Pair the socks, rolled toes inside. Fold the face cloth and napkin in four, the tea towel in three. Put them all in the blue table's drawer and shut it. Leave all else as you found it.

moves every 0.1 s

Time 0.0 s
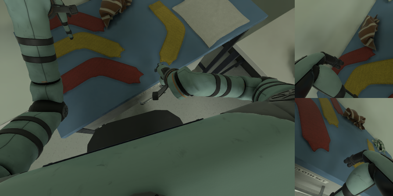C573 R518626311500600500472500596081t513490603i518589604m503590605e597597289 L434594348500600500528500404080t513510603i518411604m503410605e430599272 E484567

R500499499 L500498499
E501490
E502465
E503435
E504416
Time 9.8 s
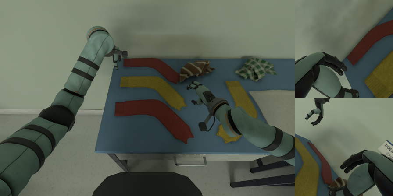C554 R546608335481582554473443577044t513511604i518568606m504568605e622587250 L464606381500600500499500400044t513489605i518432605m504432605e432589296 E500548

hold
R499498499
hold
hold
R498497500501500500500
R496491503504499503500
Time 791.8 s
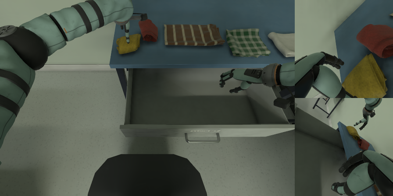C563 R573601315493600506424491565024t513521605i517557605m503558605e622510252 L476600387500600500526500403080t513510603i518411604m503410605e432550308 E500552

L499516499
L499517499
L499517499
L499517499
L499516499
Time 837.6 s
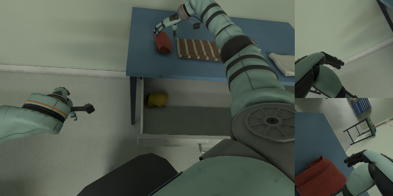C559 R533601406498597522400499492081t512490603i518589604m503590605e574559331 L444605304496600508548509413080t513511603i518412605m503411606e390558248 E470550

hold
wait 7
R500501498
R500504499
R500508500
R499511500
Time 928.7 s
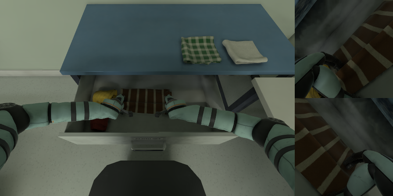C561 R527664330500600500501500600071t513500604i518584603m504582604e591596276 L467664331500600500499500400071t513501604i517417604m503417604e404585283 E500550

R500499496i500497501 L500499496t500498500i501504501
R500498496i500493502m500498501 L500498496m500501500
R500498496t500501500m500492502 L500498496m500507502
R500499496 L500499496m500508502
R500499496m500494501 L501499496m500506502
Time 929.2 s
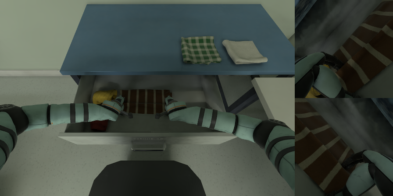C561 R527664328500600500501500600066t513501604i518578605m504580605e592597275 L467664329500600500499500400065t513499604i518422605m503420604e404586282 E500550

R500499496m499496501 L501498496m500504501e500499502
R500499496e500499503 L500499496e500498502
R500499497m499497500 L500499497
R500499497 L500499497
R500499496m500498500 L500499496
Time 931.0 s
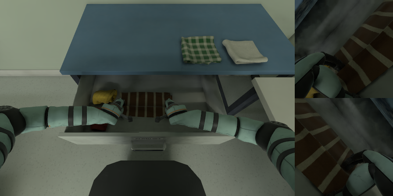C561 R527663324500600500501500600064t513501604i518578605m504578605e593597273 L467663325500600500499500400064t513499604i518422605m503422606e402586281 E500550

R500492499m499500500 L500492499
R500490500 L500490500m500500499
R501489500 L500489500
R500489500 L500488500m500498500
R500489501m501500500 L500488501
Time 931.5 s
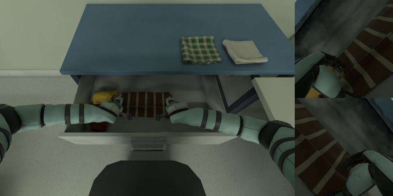C561 R527659325500600500501500600064t513501604i518578605m503578605e594596273 L466659325500600500499500400063t513499604i518422605m503423605e401584281 E500550

R500488501 L501489501
R500489501 L501489501
R500490501 L500489501
R500491501 L500492500e499494504
R500494500 L500494500
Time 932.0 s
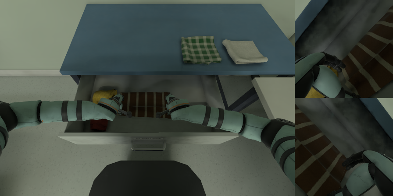C561 R527653326500600500501500600064t513501604i518578605m504578605e595594274 L467653326500600500499500400064t513499604i518422605m503422605e400581282 E500550

R500497500
Re500497504
R500498499
hold
Rt500503500i500496500m500497500 Lt500497500i500504500m500503500
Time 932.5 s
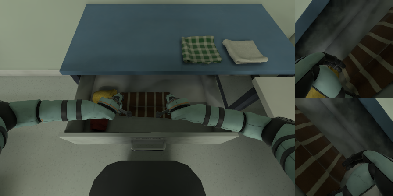C561 R527653326500600500501500600064t513501604i518578605m504578605e596594275 L467653326500600500499500400064t513499604i518422605m503422605e400581283 E500550

R500499498499500500500t500509500i500491500m500492500 L500499498t500491500i500510500m500509500
R500500497498500500500t500513500i500487500m500488500 L500500497498500500500t500487500i500513500m500512500
R499500496496500500500t500512500i500487500m500488500 L500500496496500500500t500488500i500513500m500512500
R499500494495500500500t500511500i500488500m500488500 L501500496495500500500t500489500i500512500m500512500
R499501493495500500500t500510500i500495500m500493500 L501501495494500500500t500490500i500505500m500510500
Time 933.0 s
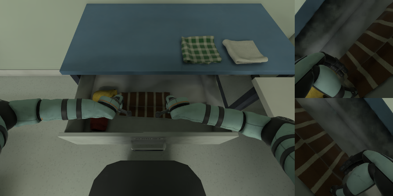C561 R527654323500600494501506600032t513516605i518560605m504561605e595593275 L467654324500600493499493400031t513483605i518440605m503439605e400580283 E500550

R499501493494500500500t499503500i500495500m500495500 L500501494494500500500t500498500i500504500m500505500
R499501493494500500500t499503500m500496500 L500501494494500500500t500497500i500503500m500503500
R500501493494500500500t500502500i500498500m500499500 L501501495494500500500i500502500m500501500
R500501493494500500500t501513497i500492498m500496498 L501500495494500500500t501487497i500508498m500504499
R499501494494500500500t500502500i500499500m500499500 L501500495494500500500t500498500i500501500m500501500
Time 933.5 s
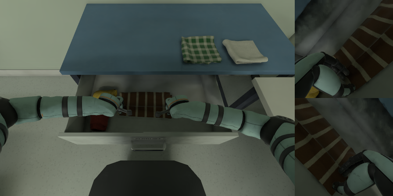C561 R526655319500598482501518598017t513526604i518554604m504556604e595593276 L467655321500598482499482402016t513475604i518446604m504445605e401579284 E500550

R499501494494500500500t501509498i500494499m500496499 L501501495495500500500t501490498i500506499m500504499
R499500494495500500500t499496501i500503501m499501501 L500501495495500500500t499504501i500497501m500498501
R499500495496500500500 L500500496496500500500
R500500496497500500500i500504501 L500500497497500500500
Rm500501500 Lm500499500
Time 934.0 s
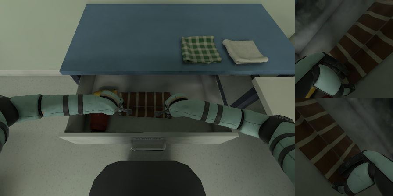C561 R526656317500597474501526597020t512523604i518556605m503557605e594593276 L467656319500597474499474403020t513477604i518444605m503443605e401579285 E500550

hold
Rt500499500 Lt500501500
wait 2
R500499499 L500499499
R500501499 L500501499
R500503499 L500503499
R500504499 L500504499
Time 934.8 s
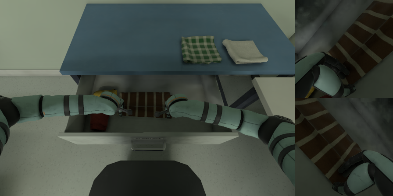C561 R526657317500597474501526597022t512522604i518556605m503557605e594594276 L467657319500597474499474403021t513478604i518444605m503443605e402579285 E500550

R500504499 L500504499
R500504499 L500505499
R500505499 L500505499
R500505500 L500505499
R500505500 L500504500e504500502
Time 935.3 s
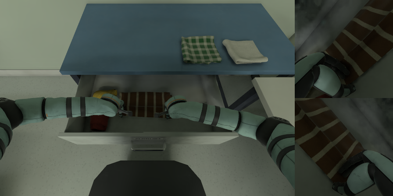C561 R526661317500597474501526597022t512522604i518556605m503557605e593595276 L467661319500597474499474403021t513478604i518444605m503443605e402581284 E500550

R500504499 L501504500
R501503499 L501503499
R500502499
L499500499
hold
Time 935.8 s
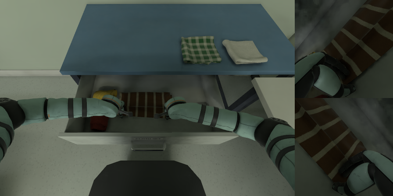C561 R526663317500597474501526597021t512522604i518556605m503557605e592596275 L467663319500597474499474403021t513478604i518444605m503443605e403582285 E500550

hold
hold
Ri500501500
hold
R500500499 L500500500
Ri501502500 L500501500
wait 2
R500500498m501500501 L500500498i500498501
L500500497
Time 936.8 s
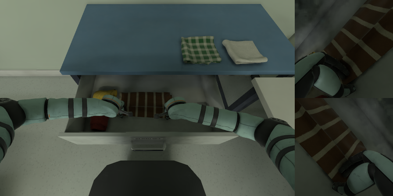C561 R526663317500597475501525597022t512522604i518556605m503557605e592596275 L467663320500597475499475403021t513478604i518445605m504444605e403582285 E500550

R500500497 L500500495m500498501
R500500496 L500500494
R500500496i499501501 L500500494i500498500
R500500496m499500500 L500501494
R501500496 L500501494
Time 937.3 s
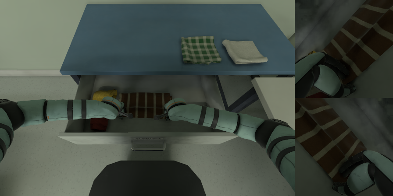C561 R526663316500597475501525597022t512522604i518557605m504556606e592596275 L467663318500597475499475403022t513478604i517444605m504443605e403582284 E500550

R501500496 L500500493i501498500
R501500495m500501500 L500500493
R500500495 L500500494
R500500496 L500500494i500499501
R501500496 L500500494
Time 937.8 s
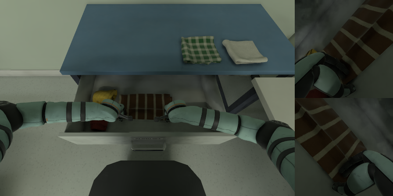C561 R526663314500597475501525597022t512522604i517556606m503557605e593597274 L467663315500597475499475403022t513478604i518443605m504443605e402583283 E500550

R501500497i501502500 L500501495
L500501496
R500500498 Li500499500
hold
hold
hold
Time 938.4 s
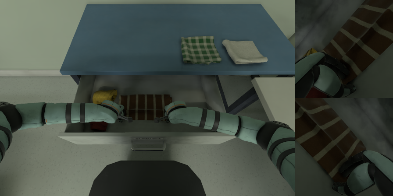C561 R526663313500597475501525597022t512522604i518557605m503557605e593597273 L467663314500597475499475403022t512478604i518443605m504443605e402583283 E500550

Ri500501501
R501499499e500497504 L500499498
R501497499 L500497498
R500494500 L500493499m499500500
R500490500 L500489499i499500500
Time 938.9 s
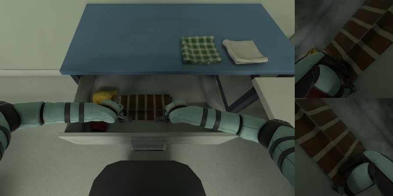C561 R526661313500597474501526597023t512522604i518558606m503557605e594596274 L467661313500597474499474403022t512478604i518442606m503443606e401583282 E500550

R500487499i500499499 L500487499i500501500m500501500
R500486499 L500485499i500501500
R500486500 L500485500
R500486501501500500500 L501486501501500500500
R501486502502500500500 L500486502502500500500
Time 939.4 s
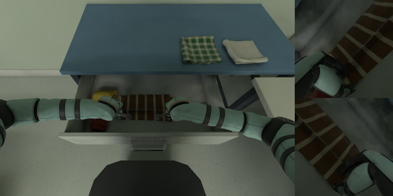C561 R526655313500597475501525597022t512522604i518557605m503557605e595594275 L467655314500597475499475403022t512478604i518443605m503444606e399579283 E500550

R500487502503500500500 L500487503503500500500e499492504
R500489502503500500500 L500489502503500500500
R500491502502500500500 L500491501502500500500
R500494501 L500495501
R500497500
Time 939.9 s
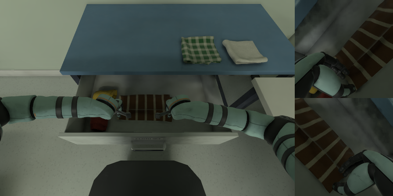C561 R526650315500598479501521598022t512522604i518557605m503557605e596592276 L467650315500598479499479402022t512478604i518443605m503444606e398577284 E500550

hold
L500498499
hold
R499499500500499500500 L502499500500501500500
R497500501500497500500 L504500501500503500500
R494501502499494500500 L507501502500505500500
R491501504499492500500 L511502504499508500500
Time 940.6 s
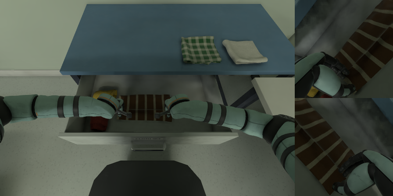C561 R524651316501598478496522598022t512522604i518557605m503557605e595592277 L469651316499598479495479402022t512478604i518443605m503444606e400577285 E500550

R489502505499490500500 L513502505498510500500
R488503505498489500500 L514503505498511500500
R488503506498489500500 L514503505499511500500
R488502505499490500500 L513503505499511501500
R490501504499492500500 L512502504499509501500
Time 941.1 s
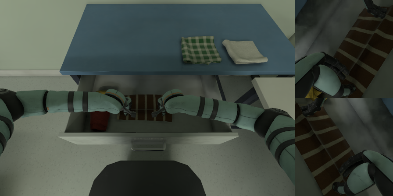C561 R518653319506597476477525594022t512522604i518557605m503557605e590591281 L476653319493597476475475406022t512478604i518443605m503444606e406577289 E500550

R493501503499494500500 L509500503499506500500
R496500502500496500500 L505500501499503499500
R498499500500498500500
L500499499500501500500
hold
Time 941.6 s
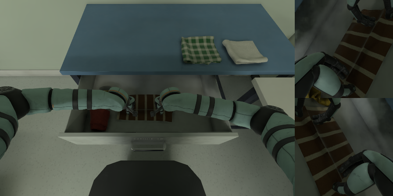C561 R516653320508597475471526592022t512522604i518557605m503557605e588591283 L479654320492597475469474408022t512478604i518443605m503444606e408577291 E500550

hold
R501500499 L500500499
R501502499 L500502499
R500504499 L500504499
R500506499 L500506499
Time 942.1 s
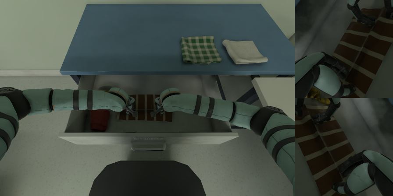C561 R516655320508597475471526592022t512522604i518557605m503557605e588591282 L478655320492597475469474408022t512478604i518443605m503444606e408578290 E500550

R500507499 L500507499
R500507499 L500507499
R500507499 L500507499
R500507499 L500508499
R500507499 L500508499
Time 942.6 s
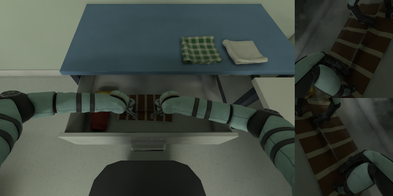C561 R516659320508597475471526592022t512522604i518557605m503557605e587593281 L478660320492597475469474409022t512478604i518443605m503444606e410581289 E500550

R500507499 L500506499
R500505499 L500504500
R500503499 L500503500
L500501499
hold
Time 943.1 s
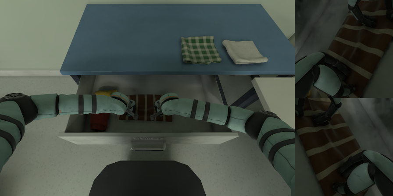C561 R516663320508597476471526592022t512522604i518556605m503557605e586594281 L479663321492597476469474408020t512478604i518445605m503445605e410582289 E500550

Lm500498500
R500499500 Li500498500
Re500497503
Ri499500501
Li500498501m500498501
hold
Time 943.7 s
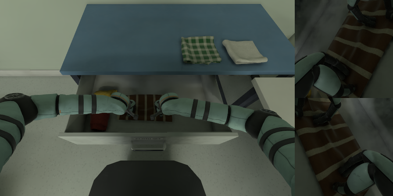C561 R516663320508597476471526592021t512522604i517556606m503557605e586594281 L479663320492597476469474408021t512478604i518444605m503444605e410582289 E500550

Ri500501500 Li500497501
Lm500498501
Ri500502500
R500497499 L500498499
R500495499i500502500 L499496499
R500492499 L499492499
R500489499i501500500 L500489499
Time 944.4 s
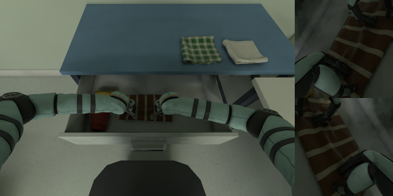C561 R516660320508597475471526592022t512522604i517558605m503557605e587593281 L478661320492597475469474408023t512478604i518442606m503442606e410581289 E500550

R501487500 L501487499i500501499m500501499e499492505
R500487499i500499500 L501487499e499491505
R500487499 L500488499i500502500
R500487500 L500487499
R500488499 L500487499
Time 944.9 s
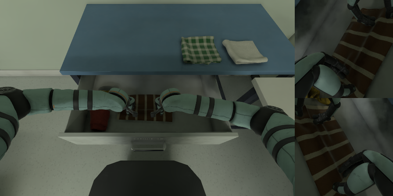C561 R516654320508597476471526592022t512522604i518557605m503557605e588591283 L479654320492597476469474408022t512478604i518443606m503443605e408577290 E500550

R500488499 L500488499
R500491499 L500491500
R500493499 L500493500
hold
L500498499
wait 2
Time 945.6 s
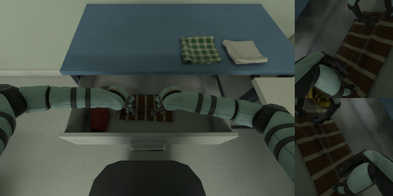C561 R516651320508597475471526592022t512522604i518557605m503557605e589589283 L478651320492597475469474408022t512478604i518444606m503443605e407575291 E500550

R500499498500501499500t500494500i500506500m500505500 L501499500500498500500t500506500i500494500m500494500
R501499497501502497500t500489500i500511500m500511500 L502500501500496499500t500511500i500488500m500489500
R503499495502503495500t500484500i500516500m500516500 L504502503499495497500t500516500i500484499m500484500
R503499493502504493500t500487500i500513500m500513500 L505503504498493497500t500513500i500487499m500487500
R503499492502505493500 L505504505499492497500i500492500
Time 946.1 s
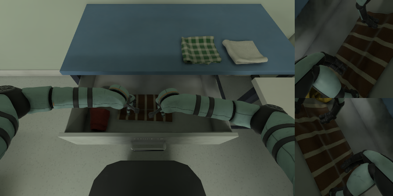C561 R517651318513596477476526593047t512510604i518570606m503570606e587590284 L480652321496596474475473407047t512490604i518430605m503430605e409577291 E500550

R503499492502505492500 L506504505499491496500
R504500492501505492500 L506503505499491496500
R504500492501505492500 L506503504499491496500
R503500492501505491500 L506504504500491496500
R504500492501506491500 L506504505500492496500
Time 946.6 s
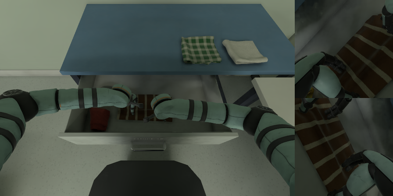C561 R520652314526594477490526596057t512504604i518575606m503574605e583593283 L484655325509595472490472404058t512496604i518425606m503425605e412581290 E500550

R504500492501505492500 L506504505500492496500
R503500493501504493500e491502502 L505503504500492496500
R502499494500504495500 L504502503500494497500
R502498497500503496500 L503501502500496498500
R501499498
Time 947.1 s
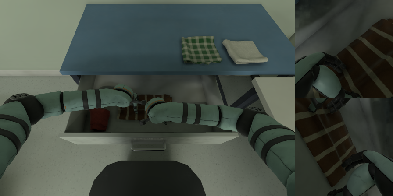C561 R522652311534591476501526597057t512504604i518575606m503574605e579595283 L487658327518594472500472404058t512496604i518425606m503425605e414584289 E500550

hold
hold
hold
R500498502501500501500 L497498499502500501500
R501499505503501503500 L494497499504500502500
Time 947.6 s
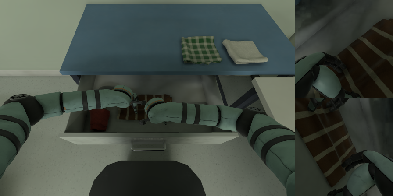C561 R522652312534591477501524597057t512504604i518575606m503574605e579595283 L486657327517595475501474403058t512496604i518425606m503425605e413584289 E500550

R502499508505501506500 L490496499505501503500
R503500510507501509500 L487495499507502504500
R504500511508502510500 L485495499508501505500
R504500512508502510500 L484496499508501505500e490497497
R503500513508501510500 L483496499508501505500e490496497
